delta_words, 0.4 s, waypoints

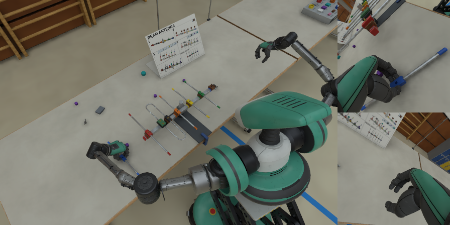R 531 918 1055, 0 100 -1, -45 0 89, 28, tips 15 25 124, 24 68 125, 6 69 125, -10 40 66, -21 39 59. L -268 1139 534, 0 100 1, -76 0 -65, 13, tips 16 -32 124, 23 -61 125, 6 -60 125, -10 -40 61, -21 -40 55. Base. Camera 1157, -1 81 59, 100 2 0

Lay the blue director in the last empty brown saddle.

R right 0 tipaway 0 open 1t500500500i500500500m500500500r500500500l500500500 L up 25 close 12t501481493i499509497m500510495r500499497l500499498 B500500500
